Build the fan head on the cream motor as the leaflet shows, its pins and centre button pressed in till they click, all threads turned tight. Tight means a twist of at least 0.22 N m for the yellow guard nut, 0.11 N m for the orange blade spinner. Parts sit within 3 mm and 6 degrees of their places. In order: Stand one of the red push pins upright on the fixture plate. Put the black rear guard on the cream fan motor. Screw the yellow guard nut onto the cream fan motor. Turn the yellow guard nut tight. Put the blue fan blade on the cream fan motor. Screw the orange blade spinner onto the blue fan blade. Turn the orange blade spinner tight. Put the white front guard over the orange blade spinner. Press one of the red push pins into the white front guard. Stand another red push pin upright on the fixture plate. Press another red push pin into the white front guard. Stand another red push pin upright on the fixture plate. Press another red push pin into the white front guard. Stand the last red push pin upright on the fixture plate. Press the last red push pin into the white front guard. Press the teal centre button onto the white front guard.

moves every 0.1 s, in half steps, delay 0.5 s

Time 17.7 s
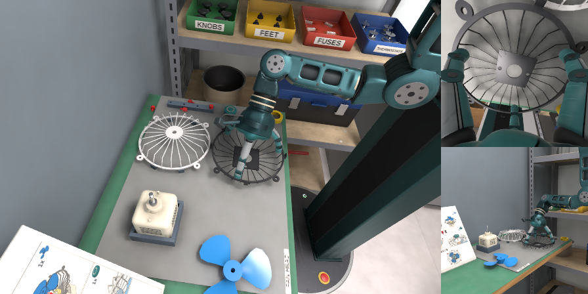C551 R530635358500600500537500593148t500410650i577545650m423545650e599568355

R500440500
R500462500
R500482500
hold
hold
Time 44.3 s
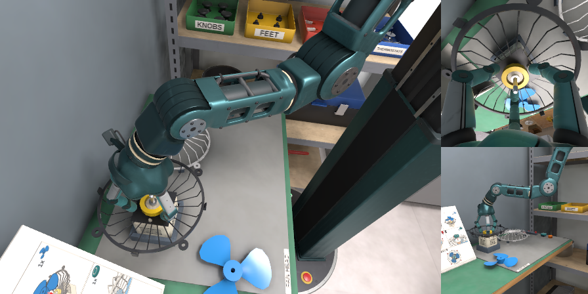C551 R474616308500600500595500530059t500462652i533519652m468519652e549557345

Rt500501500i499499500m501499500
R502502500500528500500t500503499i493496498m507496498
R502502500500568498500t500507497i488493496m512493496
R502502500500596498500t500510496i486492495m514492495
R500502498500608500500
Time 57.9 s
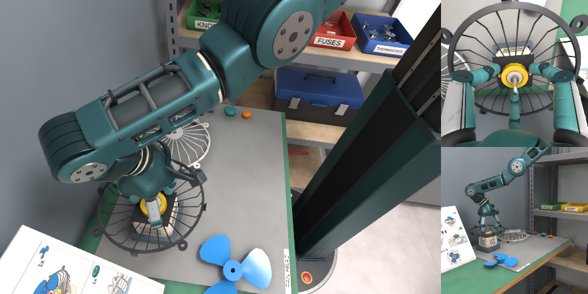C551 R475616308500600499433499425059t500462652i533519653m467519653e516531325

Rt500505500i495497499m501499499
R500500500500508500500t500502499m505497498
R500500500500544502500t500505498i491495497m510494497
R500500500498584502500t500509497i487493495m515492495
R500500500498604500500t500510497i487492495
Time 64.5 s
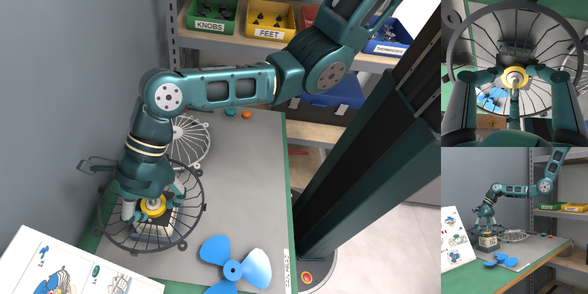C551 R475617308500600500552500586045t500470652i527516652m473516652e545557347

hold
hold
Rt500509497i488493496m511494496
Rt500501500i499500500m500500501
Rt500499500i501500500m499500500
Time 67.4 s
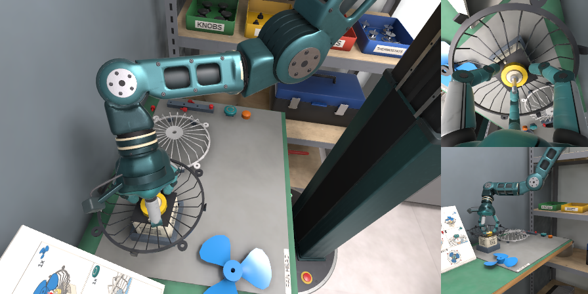C551 R475616308499600500456499590059t500462653i533519653m468519653e530549344

R500500498502388500500
R500498498502388502500
R500500500502388502500
R502500500504388500500
R500500498504388500500
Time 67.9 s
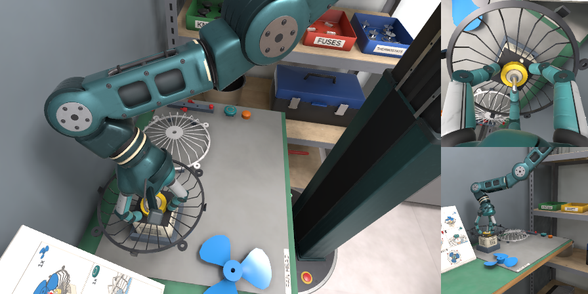C551 R475616308498600499401499517059t500462653i533519653m468519653e515535334

R500500498502388502500
R500502500500388502500
R500502500500386500500
R500500500502386500500
R500500500500388502500
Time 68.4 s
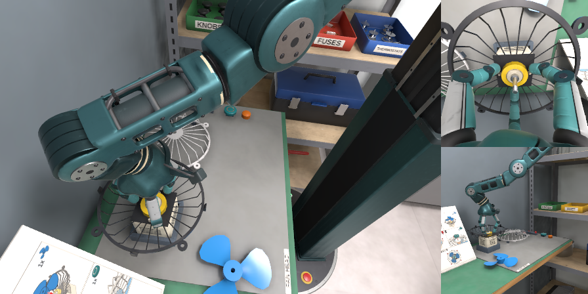C551 R475616308500600499445499417059t500462653i533519653m468519653e518534325

R502500500500388502500
R502500500500388502500
R500500500498388502500
R500502500498392502500
R500502500498396502500
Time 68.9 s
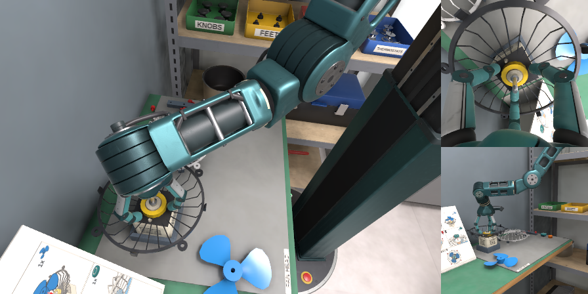C551 R475616308501600500536499407059t500462653i533519653m468519653e535548330

R500500500498420502500
R498498500498462502500
R500500500498490500500
hold
hold
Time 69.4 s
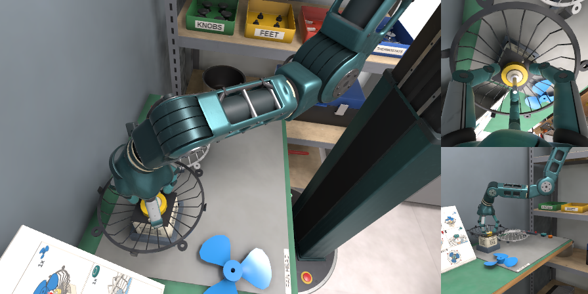C551 R475616308501600501599499485059t500462653i533519653m468519653e548557342

Rt500506500i495497500m505497500
R500500500500502500500
Rt500506500m505497500
Rt500506500i495497500m505497500
Rt500506500m501499500
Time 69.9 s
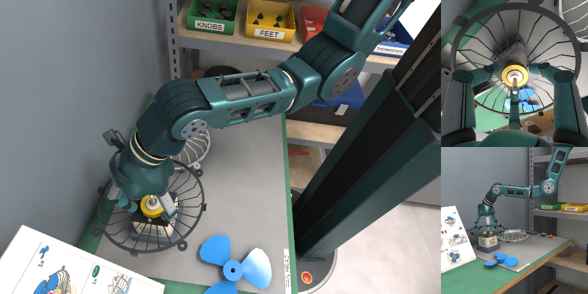C551 R475616308500600500595500531059t500462653i533519653m468519653e550558345

R500500500500506500500t500503499i496498499m504498499
R500502500500542498500t500505498i492496497m509495497
R502502500500582498500
R502502500500604500500t500505498m507496497
R500506500500612500500t500505499i494496499m507496498
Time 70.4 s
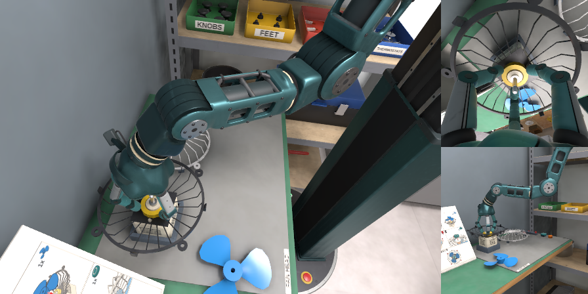C551 R475616308500600500595500530047t500469653i528516653m472516653e550558345

R498508500502614498500t500504499i494497498m506496498
R498508500502616498500t500504499i493496498m508496498
R498508502502616498500t500505498i491495497m509495497
R500508502500616498500t500506498m509495496
R500508502500616498500i489494496m510494496
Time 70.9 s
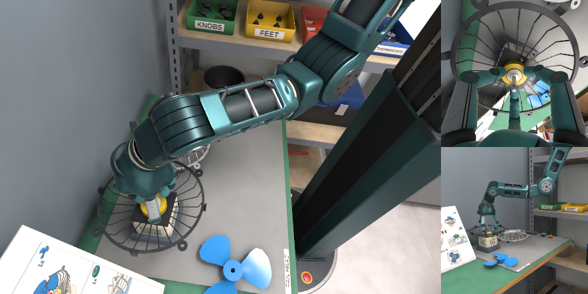C551 R475615308500600499595500470036t500474651i524514651m477513651e547556341

R500508502500616498500
R502508502500616498500
R502510500498616498500
R502510502498616498500
R504510500498618498500
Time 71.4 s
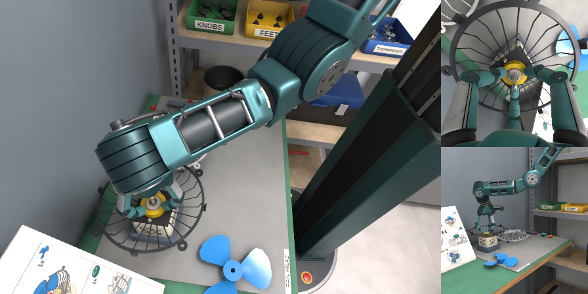C551 R474615308499600499520499402036t500475651i524514651m478513652e533547329

R504510500498618498500
R502510498496618498500
R502510498496618498500
R502510498496616500500
R502510498498616500500
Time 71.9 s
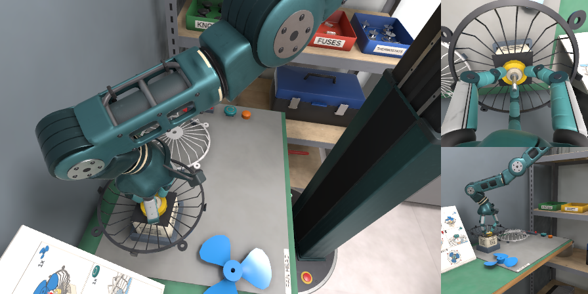C551 R474615308498600500425499434036t500475651i524514651m478513652e516531325

R502512498498618498500
R500512498498618500500
R500512496498618500500
R500512498498618502500
R500512498498616502500
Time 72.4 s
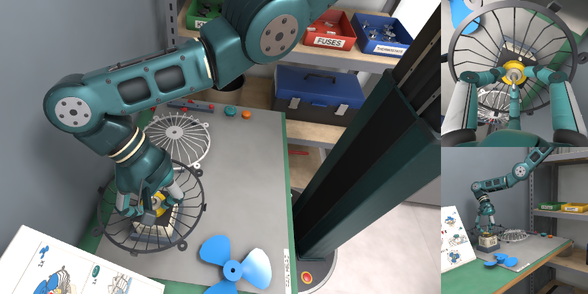C551 R474615309499600501406499534036t500474651i524514651m478513652e516536335

R500512498498616502500
R500512496498616502500
R500512498500614502500
R498512496500608502500
R498512496500580502500
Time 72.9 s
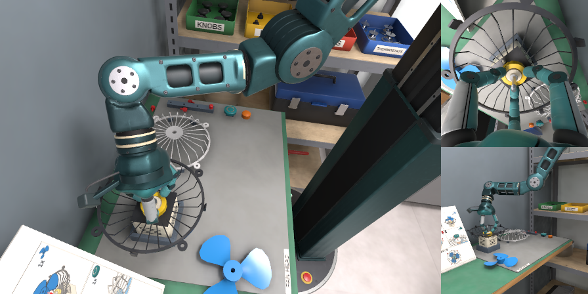C551 R475615308500600501475499597036t500474651i523513651m477513652e532550344

R496512496500540502500
hold
hold
R496502498500500500500
hold
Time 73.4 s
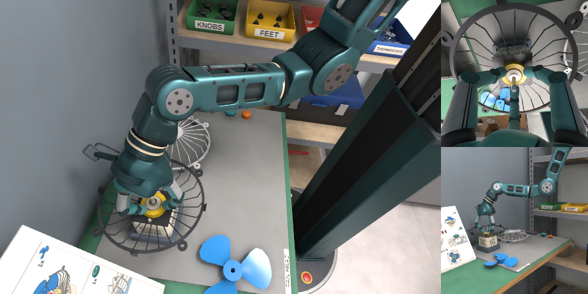C551 R475615308501600500575500566036t500475651i523514651m477513652e547557347

hold
hold
R500500500500500500500
hold
hold
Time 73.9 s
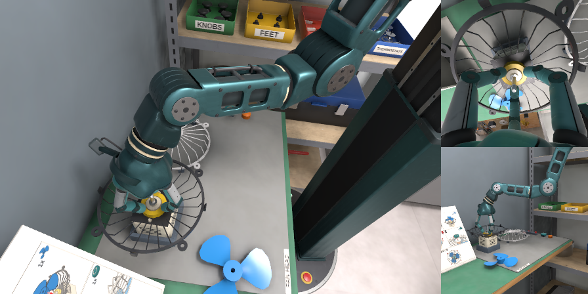C551 R475615308501600500580499560036t500475651i523514651m477513652e548557346

hold
R498502500
R498506498500502502500t500505498i492496497m509495496
R498510498500504502500t500497500i500500499m501500499
Rt500490501i507504501m493504501
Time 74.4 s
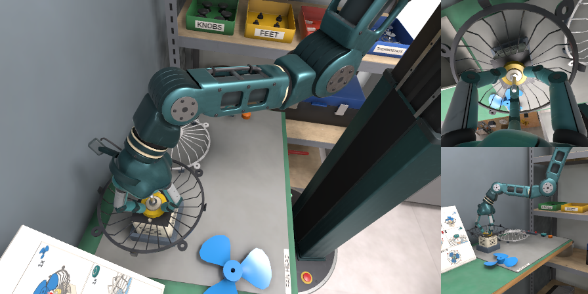C551 R475615308501600500580499559036t500475651i523513651m477513652e548557346

Rt500488501i510505501m490506501
Rt500487502i511506502m489507502
R498504500500496500500i506503501
R500500500500472500500t500498500i502501500m498501500
R502500502500448500500t500501500
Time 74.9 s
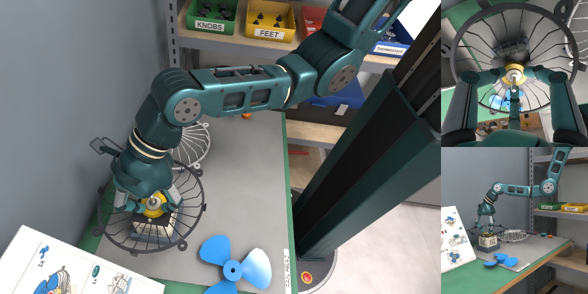C551 R475615308500600500581500558037t500474651i524514651m477513651e549557346

R502500502500436502500i499500500
R500500500500438500500
R496500498500460500500
hold
hold
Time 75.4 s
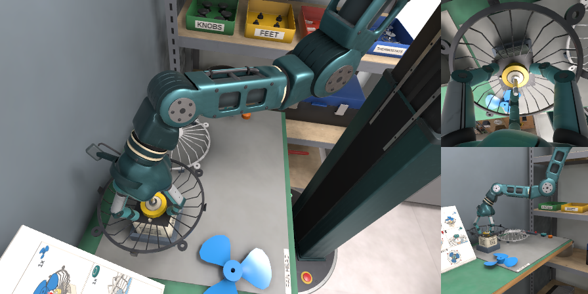C551 R475616308500600500572500569061t500461653i534519652m466519653e548557346

hold
hold
R500500502
hold
R500502502
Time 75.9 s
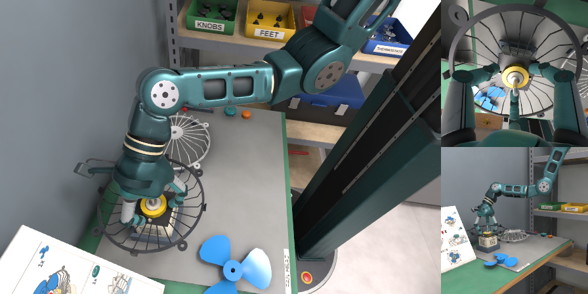C551 R474617308500600500543500590060t500462653i533519653m467519652e544556347

hold
R502500502
hold
hold
Rt500506500i496497500m504497500
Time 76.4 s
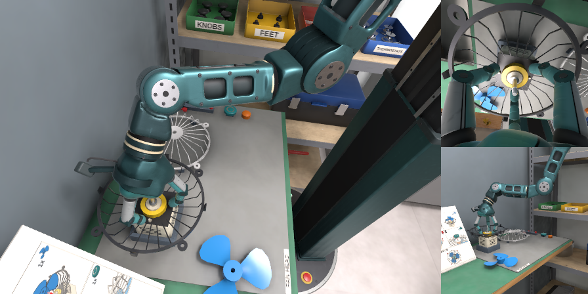C551 R475617308500600500543500590060t500462653i533519653m467519652e544556347

hold
Rt500506500i495497500m504497500
Rt500501500i496497500m504497500
R500500500i496497500m504498500
R500500500500506500500t500503499i498499499m501499499
R500500500500534500500t500507498i494497498m505497498
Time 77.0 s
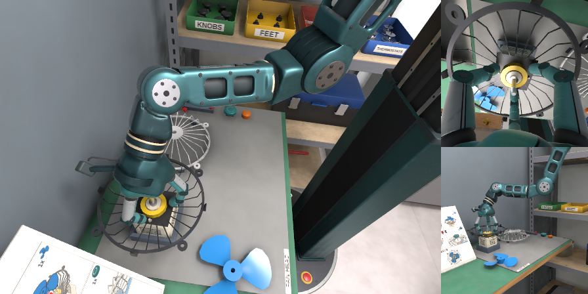C551 R475617308500600500544500590058t500463653i532519653m467519652e544556347

R500500500500560500500t500511497i490494496m510494496
R500500500500564500500t500512496i488493495m513492495
R500498498500556500500
R502500500500534500500
Rt500508497m511494496
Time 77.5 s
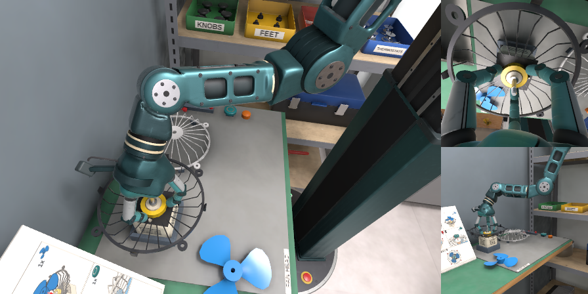C551 R475617308500600500545500589049t500467653i528516653m472516653e545556347

R500508500500502500500t500502500i495497499m505497499
hold
R500508500t500501500i494496499m506496499
R498502498t500502500i493496498m508496498
Rt500503499i492495497m509495497
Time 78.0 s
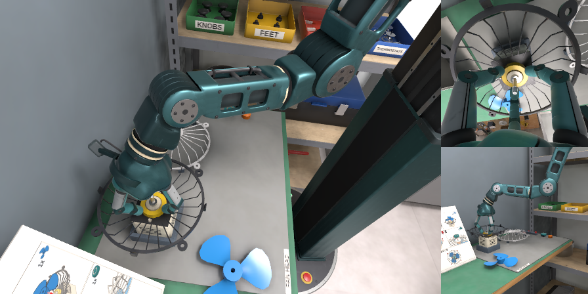C551 R475616308500600500581500559039t500473651i524514651m475514651e549557346

Rt500504499i491495497
hold
R500500500
Rm510494496
Ri491495496
hold
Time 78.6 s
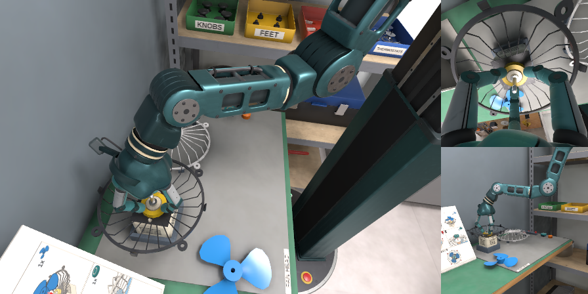C551 R475615308500600500581500558036t500476650i523513651m476514651e549558346

hold
R500504500t500502499i493496497m508496497
R500508500t500496500i500500499m501499499
R500510500t500489502i507504501m494503501
Rt500487502i509505501m492505501
R500508500500482498500t500487502i510506502m491505502
R500504500500454500500t500495501m492505502
R500498500500438502500t500499500i502501500m498501500
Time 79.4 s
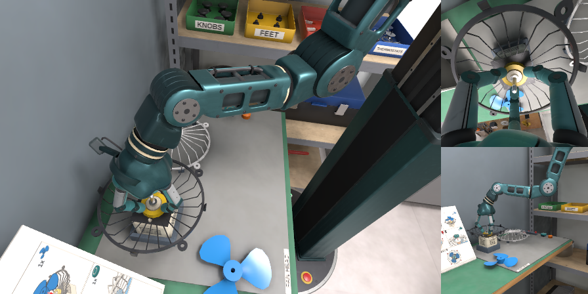C551 R475615308500600500581500558036t500476651i523513651m476514651e549558346

R502498500500432500500t500501500
R500500500500450500500
R498504500500476500500
R500506502
hold
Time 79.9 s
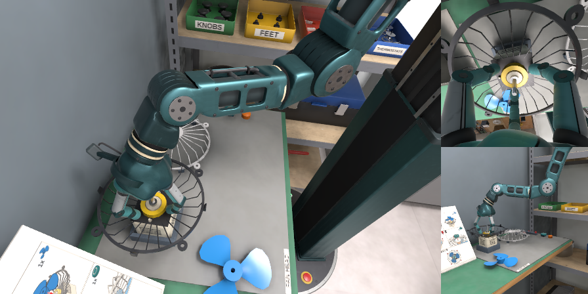C551 R475616308500600500571500570060t500462653i533519652m467519653e548557347

hold
Rt500501500
Rt500505500i496498500m504498500
R500502500t500505500
Rt500505500
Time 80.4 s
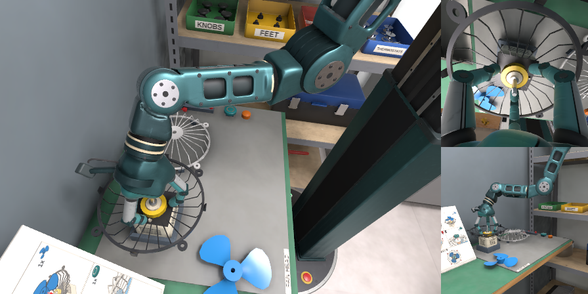C551 R475617308500600500542500591059t500462653i533519652m467519652e544556347

Rt500500499i496498500m504498500
Rt500499500
Ri501500500m504498500
Rt500505499i495497498m505497498
Rt500513496i486492495m513493495
Rt500519494i479488491m520488491
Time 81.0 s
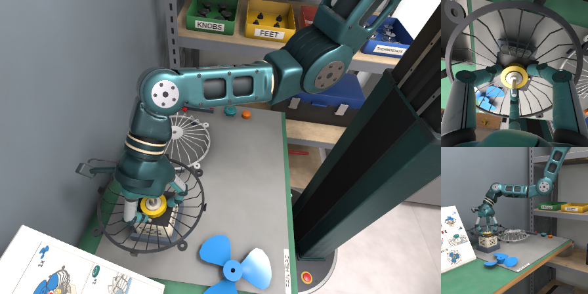C551 R475617308500600500542500591052t500466653i530517652m470517652e544556347

Rt500518494i479488491m521488491
R500498500
hold
Rm520489491
hold
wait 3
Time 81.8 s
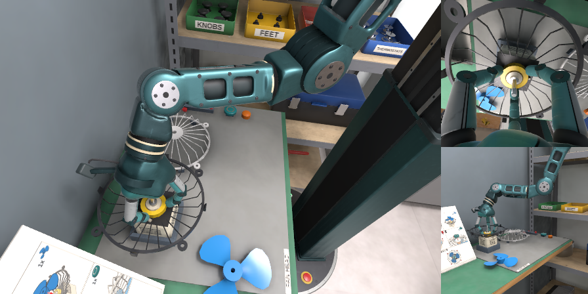C551 R475617308500600500542500591045t500468652i527516652m474515652e544556347

R498496498
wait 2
R498496498500516500500
R498496498500532500500
R498498498500540500500
R498498500500542502500
R500498498498542502500
R500498498500540500500
R502498498500526500500t500515494i479489491m522488490
Rt500514494i478489490m522488490
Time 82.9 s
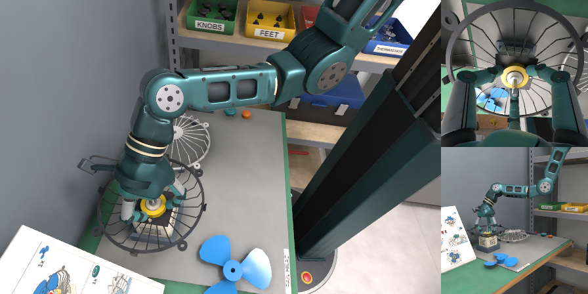C551 R475617308500600500551500586045t500469652i527516652m474515652e545557347

Ri478489490m523488489
Ri477489490m523489490
Ri476489489m522489490
Ri476489489m522490490
Rt500511496i482492493m516492493
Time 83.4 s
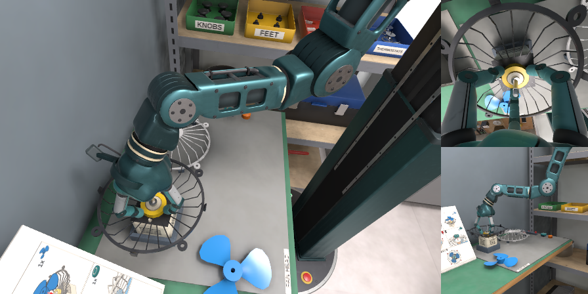C551 R474617308500600500575500566045t500471652i528516652m473516652e548557347

Rt500504499i494497498m506497498
Rt500499500i501500500m499500500
Rt500499500
Rt500498500i501500500m498501500
Rt500498500i501501500m498501500
Rt500496500i503502500m497502500
hold
Ri501501500m498501500
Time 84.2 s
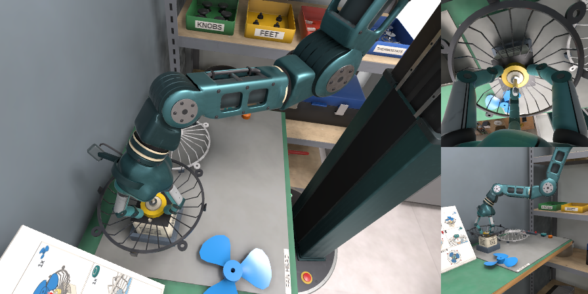C551 R475617308500600500576501565049t500468652i530517652m472516652e549558347

Rt500499500m498501500
Rt500499500
Rt500499500
Rt500499500
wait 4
R500502502
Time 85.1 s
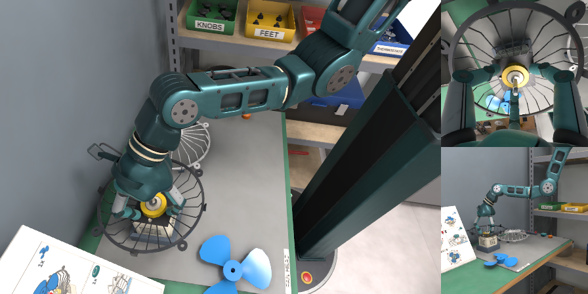C551 R475617308500600500577500564059t500462652i533519653m467519652e549558347

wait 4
R500498500500494500500
R500496500500460498500
R500492500500422498500
R500494500500400500500
R498496500500392502500
R498498500500390500500
R498500500500388498500
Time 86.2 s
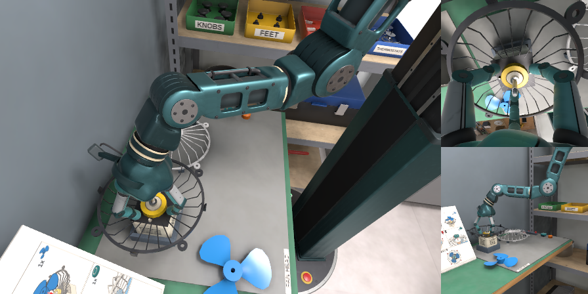C551 R475617308500600500575500566059t500462652i533519653m467519652e549558347

R498500500500388498500
R500500500500388500500
R500498500500388500500
R500498500500388500500
R500498500500388500500
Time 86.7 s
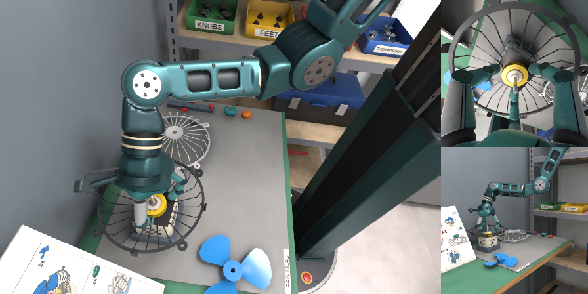C551 R475616308499600501507499600059t500462652i533519653m467519652e537553346

R500500500502388500500
R500500500502388502500
R500498500502388502500
R500498500502388500500
R500500498504388500500
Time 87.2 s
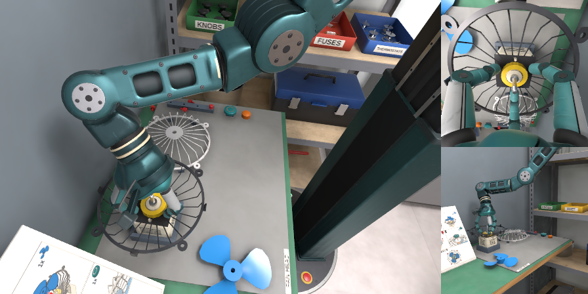C551 R475616308499600499412499547059t500462652i533519653m467519652e520541338

R500500498502388502500
R500500498502388502500
R500500500502388500500
R500500500502388500500
R500502500502388502500
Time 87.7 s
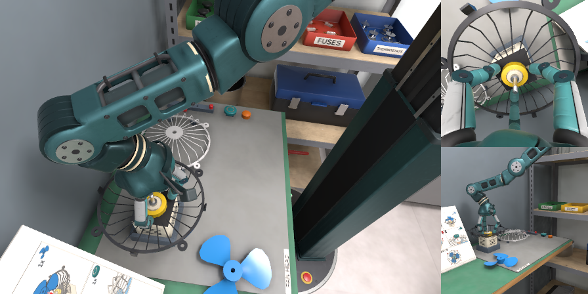C551 R475616308499600498416498446059t500462652i533519653m467519652e514531327

R500502500500388502500
R500500500500388502500
R500500500500386502500
R502500500498388502500
R502500500498388502500
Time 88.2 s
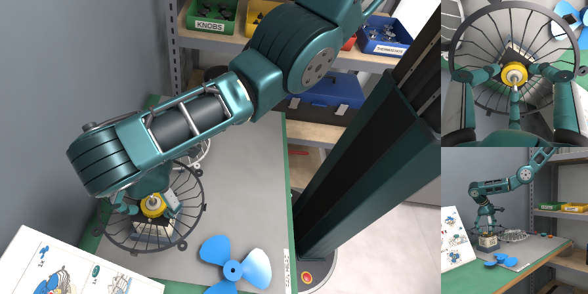C551 R475616308501600499494499400059t500462652i533519653m467519652e528543327

R500500500498390502500
R500500500498394502500
R498500500498422502500
R498500500498462502500
hold
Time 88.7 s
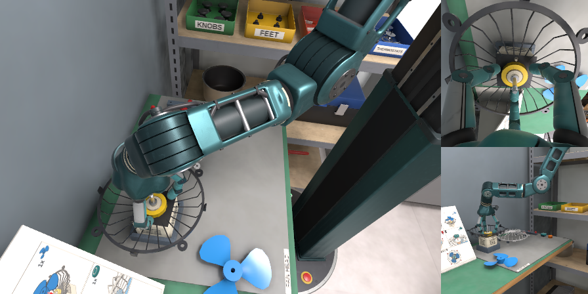C551 R475616308501600500589499455059t500462652i533519653m467519652e544554338

hold
hold
R500500500500502500500t500504500i496497500m504498500
hold
Rt500504500i496497500
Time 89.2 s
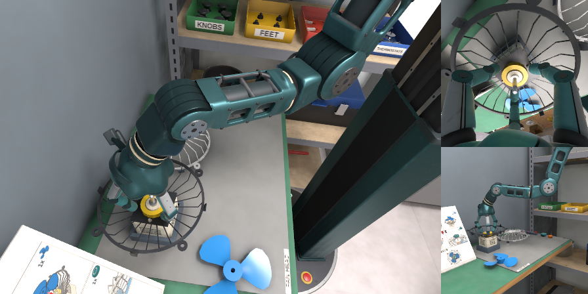C551 R475616308500600500595500530059t500462652i533519653m467519652e550558345

Rt500504500i496497500m504498500
Rt500504500i496497500
R500500498500508500500t500504501i499500500m504498501
R502502498500542498500t500501500i497498499m501499500
R502502500500580498500t500504498i492495497m506496498
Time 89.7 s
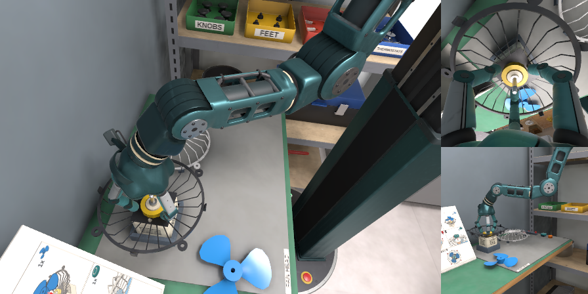C551 R475616308500600500595500530053t500465652i530517653m470517652e550558345

R500502500500602498500t500505498i491495497
R500502500500612500500t500507498m507496498
R500506500502616500500t500505499
R498508498502614500500t500503499i494496498m505497498
R498508500502614498500t500503499i493496498m506496498
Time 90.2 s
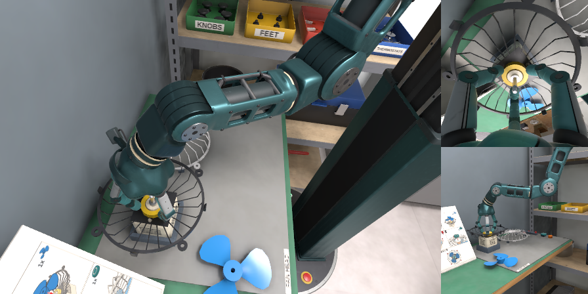C551 R475616308500600500599500517046t500469653i528516653m473516653e549557344

R498508500500616498500i492495497m507496497
R498508500500616498500t500504499i491495497m509495497
R498508502500614498500t500505498i489494496m509495496
R500508502498616498500
R500508502498616498500
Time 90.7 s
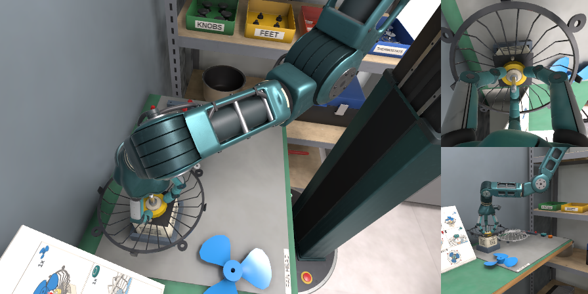C551 R475615308499600499567500426036t500475651i523513651m477514651e540552334

R500508502498616498500
R502508502498616498500
R502508502498618498500
R502508500496618498500
R502510502496616500500
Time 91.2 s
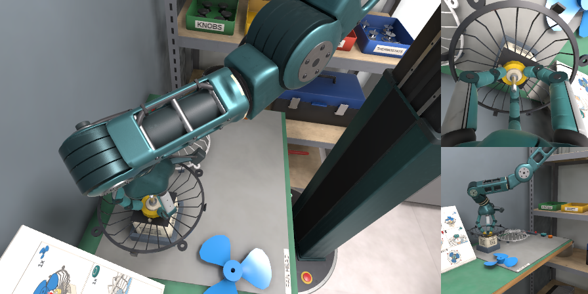C551 R475615308498600499468499405036t500474651i523513651m477513651e522538325

R502510500496616500500
R502510500498618498500
R502510500498618498500
R502510500498616500500
R504510498498616500500
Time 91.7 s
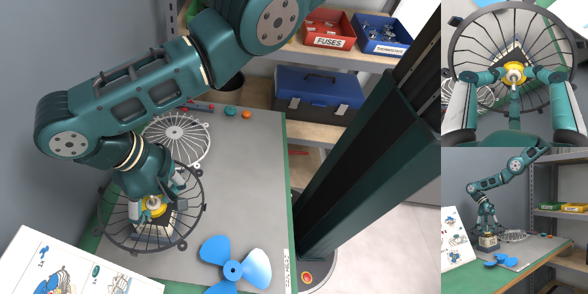C551 R474615308499600500402499483036t500474650i523513651m477513651e513531330

R502510498498618500500
R502510498498618500500
R502510498498616502500
R502510496498616502500
R502510498498612502500
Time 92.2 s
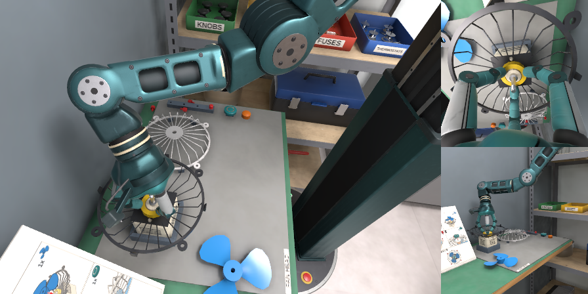C551 R474615308499600501429499571036t500474650i523513651m476514651e525545342

R502512496498604502500
R500510496500578502500
R499510494500540502500
hold
R498510496
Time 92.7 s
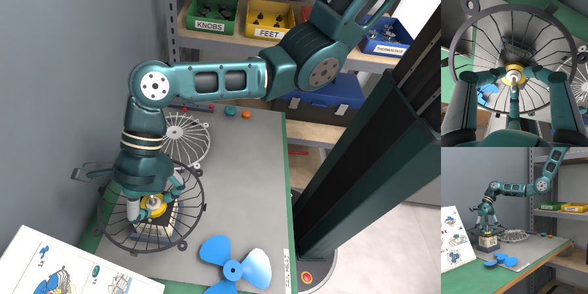C551 R475615308501600501538499593036t500474650i523513651m476514651e543556347

hold
R496502498500500500500
hold
hold
hold
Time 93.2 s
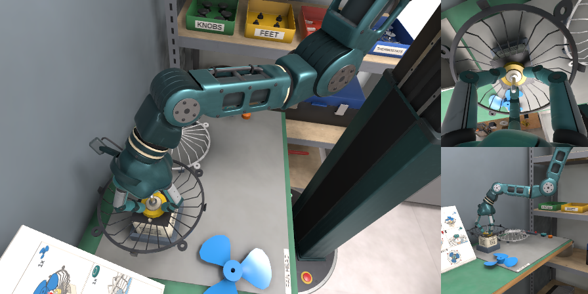C551 R475615308500600500581500559036t500474650i523513651m476514651e548557346

R500500500500500500500
hold
hold
hold
hold
